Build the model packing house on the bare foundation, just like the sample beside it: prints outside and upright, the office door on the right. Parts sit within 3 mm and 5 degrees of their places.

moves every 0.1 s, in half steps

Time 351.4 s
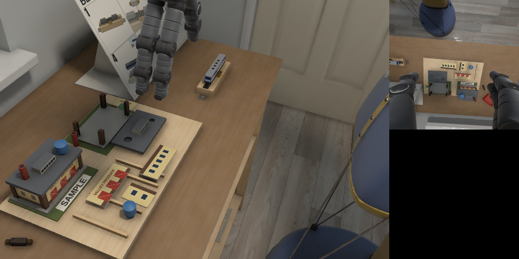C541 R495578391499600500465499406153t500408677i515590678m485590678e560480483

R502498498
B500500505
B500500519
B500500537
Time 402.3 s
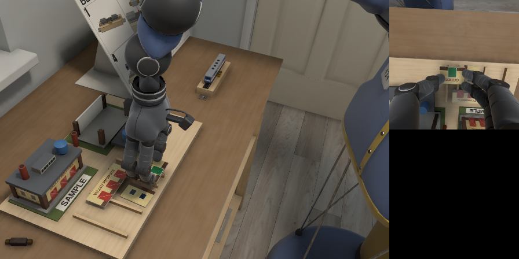C541 R484644390499600500462500408037t500468677i515527678m485527678e510523490

R502504496500500500500
R502502498
hold
hold
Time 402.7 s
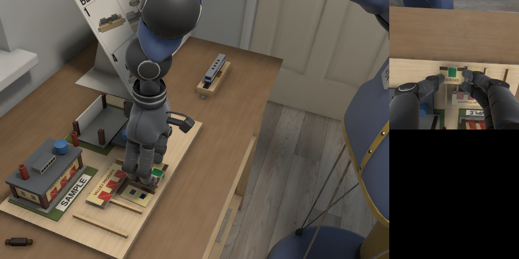C541 R484646390499600500462500408037t500468677i515527678m485527678e510524490

hold
R504506496502500504500
R508514495502502506500
R508514495502500506500
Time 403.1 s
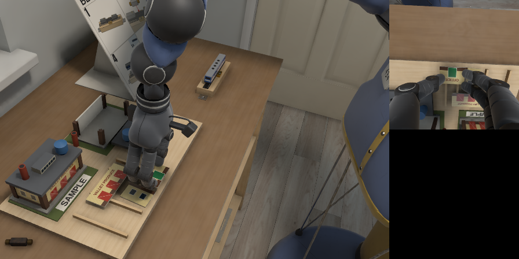C541 R485648390496600501461499408037t500468677i515527678m485527678e510525489

R506508496502500504500
R502504498
R502502498
hold
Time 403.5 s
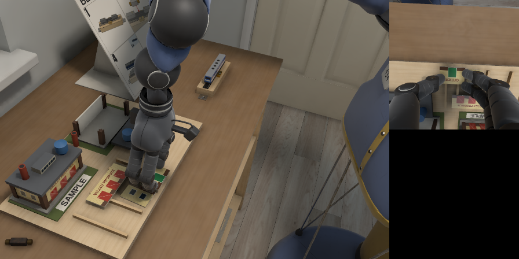C541 R485649389495600501461499408037t500468677i515527678m485527678e509525488

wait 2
Ri500495498
Rt500504498i500499499m500499499
R502496498t500500499i500503500m500503500
R502494498t500498500i500505500m500504500
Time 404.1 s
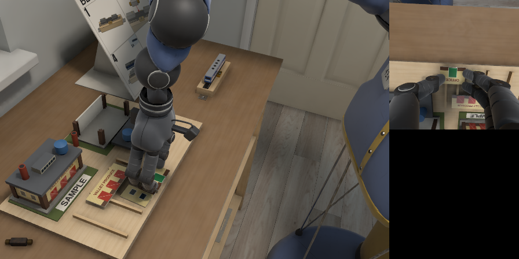C541 R485649389495600501461499408037t500469676i515528678m485528678e509525488

R502492498m500504500
R500490498
R500484498i500501500m500501500
R502480498
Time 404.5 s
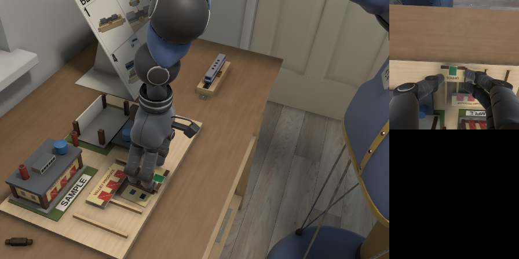C541 R485647389495600501461499408043t500467677i515532678m485532678e510524489

R502486498
hold
hold
hold
R502486498500496500500t500504500i500496500m500496500
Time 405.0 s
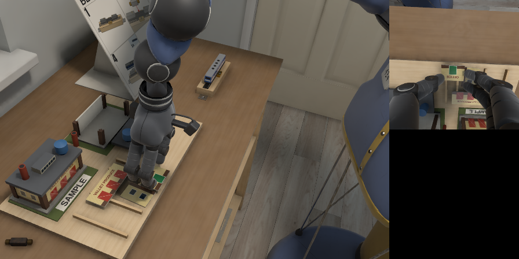C541 R485645389495600501462499408043t500467677i515532678m485532678e510523489

R502474500498486500500t500506498i500496499m500496499
R502476500496466500500t500503500i500497500m500497500e513482519
R502488502492448499500t500506498i500495499m500495499e512488527
R500494500490432499500t500511497i500491498m500491498
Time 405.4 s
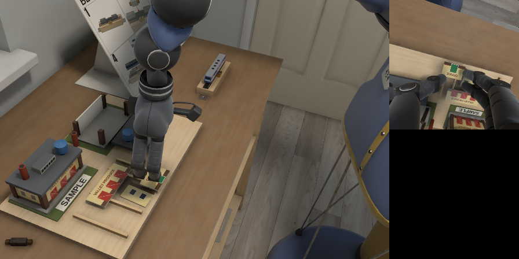C541 R485642390496600496489496401032t500473676i515527678m485527677e513520492

R498494502488422497500t500499500i500500501m500500501
R498494502488418495500t500496502i500502501e506502533
R500494502490418493500i500505501
R500494500490418493500m500502500e505494508
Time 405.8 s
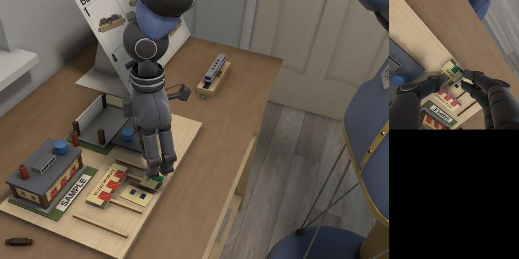C541 R485641390504599489547488413034t500471677i515527678m485527678e514519498

R498494500491420491500
R498494500493426491500
R498494500495434492500e502486470
R500494498496448494500
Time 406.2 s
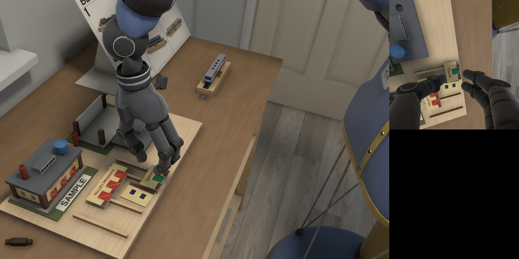C541 R484640391516598489583481448035t500471677i515528678m485528678e515517496

R500494498498464496500
R500498500500476496500
R500500500500486498500
R502504498500492500500
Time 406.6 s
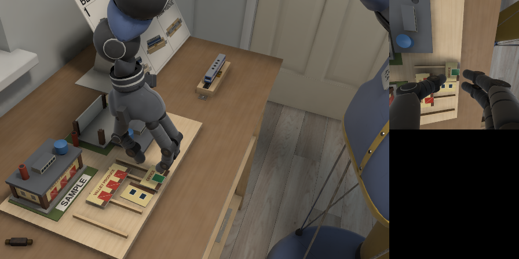C541 R484640391520598491590479462035t500471677i515528678m485528678e516514491

R502506498
hold
R502502498
hold
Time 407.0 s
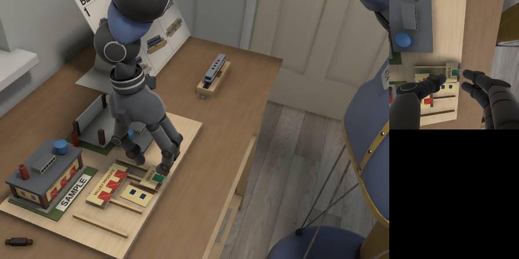C541 R484641391519598492591479463035t500471677i515528678m485528678e515515491

hold
hold
R504514496
R506532496
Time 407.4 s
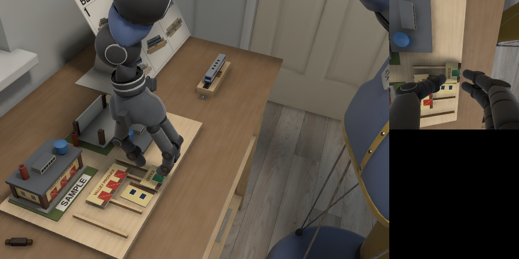C541 R485643391520598492590479463035t500471677i515528678m485528678e515516491

R504538496
R502532496e488518493
R506520496500500502500
R510510495502500504500
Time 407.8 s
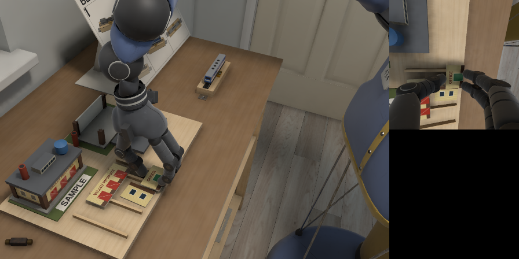C541 R485650390519598492591479463035t500471677i515528678m485528678e513519490

R506502496503500508500
R504500496505500512500
R504500498505500512500
R504502498505500512500
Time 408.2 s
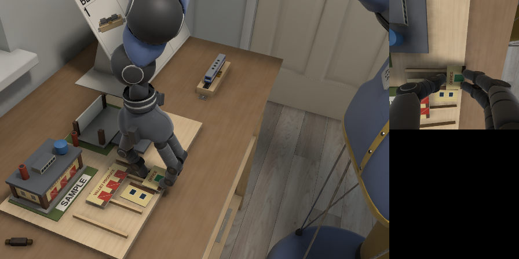C541 R486651390511599495592488462035t500471677i515528678m485528678e513517488

R502502498505500512500
R502500498505500510500
R504500496505500510500
R504500496503500510500
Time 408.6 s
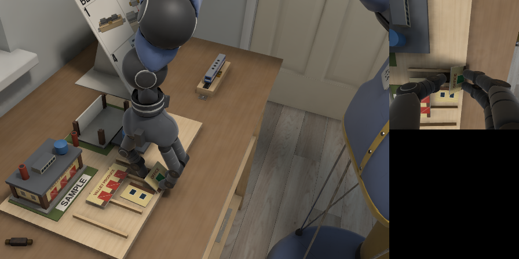C541 R486651390503600498592496462035t500471677i515528678m485528678e514515485

R502500498501500508500
hold
hold
Ri500499500
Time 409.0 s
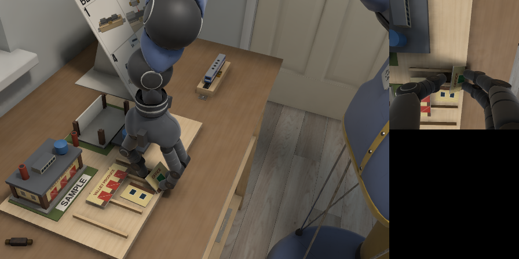C541 R486651390501600499593498462036t500471677i515529678m485528678e515514484

hold
R502498498502500500500
R500498498502498500500i500498500
R498498498504496498500
R498496498504494498500
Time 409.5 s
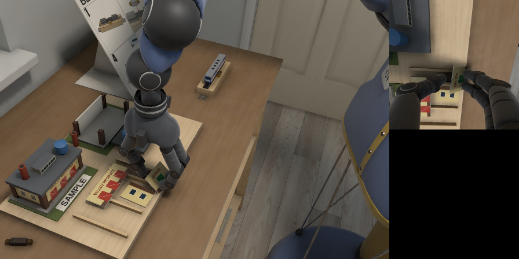C541 R486651390502600500593498463035t500471677i515529678m485528678e515514483

R498496496504494498500i500498500
R498496498504496500500
R498498498504496500500
R500498498i500499500
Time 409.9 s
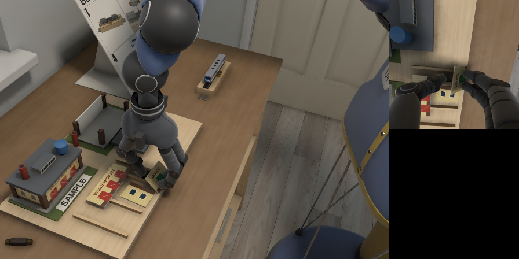C541 R485651390503600503594498467035t500471677i515528678m485528678e515513480

hold
hold
hold
Rt500506500
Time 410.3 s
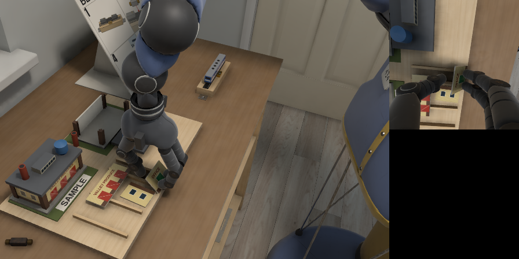C541 R485651390503600503594498467035t500471677i515528678m485528678e515513479

hold
Rt500506500
Rt500506500
Rt500506500
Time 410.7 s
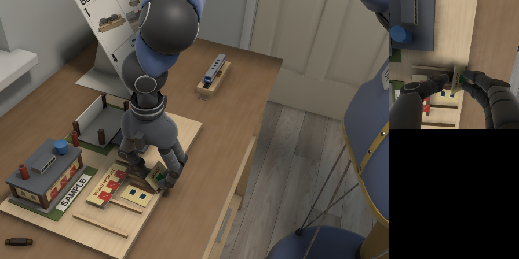C541 R485651390503600503594498467029t500478677i515528678m485528678e515513479

Rt500506500
Rt500506500
Rt500506500
Rt500506500
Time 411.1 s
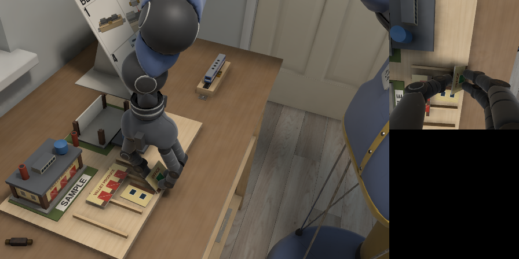C541 R485651390503600503594498467021t500485677i515528678m485528678e515513479

Rt500506500
Rt500501499
Rt500503498i500496499m500497499
Rt500503498i500495499m500496499
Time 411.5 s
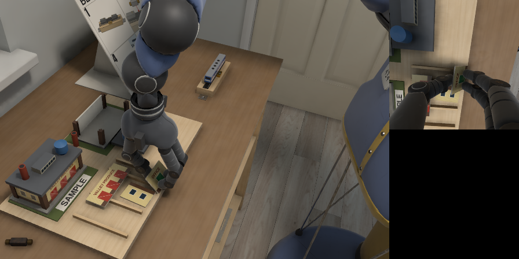C541 R485651390503600503594498467017t500489676i515528678m485528678e515513479

hold
Ri500495499
Rm500497500
hold
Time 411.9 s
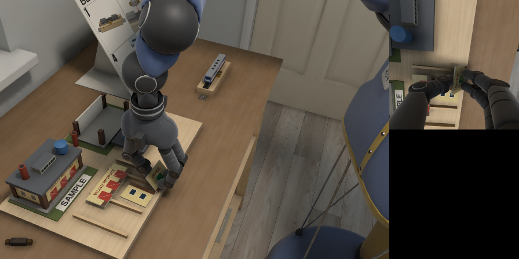C541 R485651390503600503594498467012t500492675i515527678m485527678e515513479

R504498498498502500500
R506498498498504500500
R506500498498504502500t500501500i500496499m500497499
R506500498498504502500
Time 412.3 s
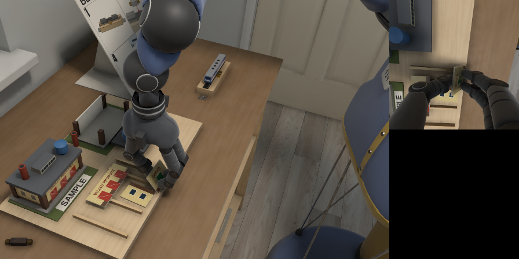C541 R486651390503600502594498465010t500492675i515524678m485525678e515513481

R506498498496504502500t500502500
R508498497496504502500i500498500m500498500
R508498497i500498500
R508496497t500502499i500497500m500498500
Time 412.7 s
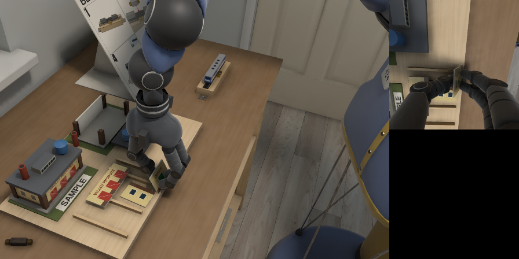C541 R487651390502600499593498463006t500494675i515522677m485523677e515514484

R508494497500502502500t500503499i500497500m500497500
R508494495t500498502i500499501m500499501
R508492497502500502500i500497501m500497501
R508492497i500496501m500497501
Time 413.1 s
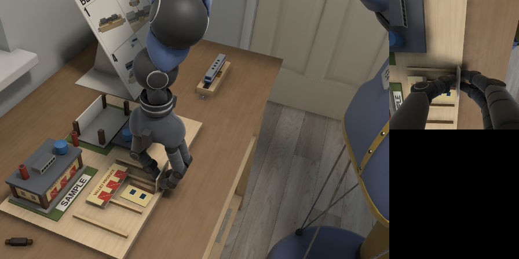C541 R488650389501600499592499462004t500495675i515520678m485521678e515513484

R508492495502500502500i500495500m500496500e505490492
R506494494i500494500m500495500
R504496496500500502500i500494500m500495500
Ri500494500m500495500
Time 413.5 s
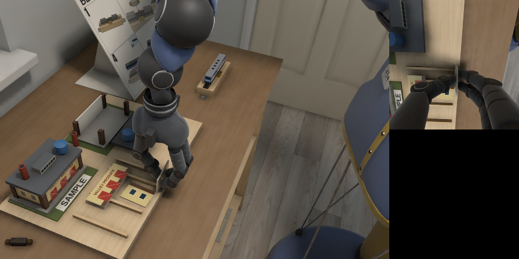C541 R489649388500600500592500462002t500492677i515515678m485517678e516511482

Rt500502499i500498499m500499499
Rt500508497i500497498m500497499
Rt500512494i500494496m500494497
Rt500513494i500491496m500492497
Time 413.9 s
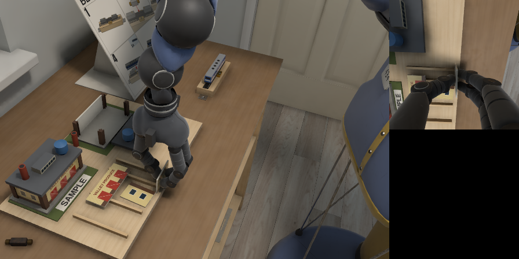C541 R489649388499600500592501462000t500493677i515514678m485516678e516511483

Rm500491496
hold
Rm500491497
hold
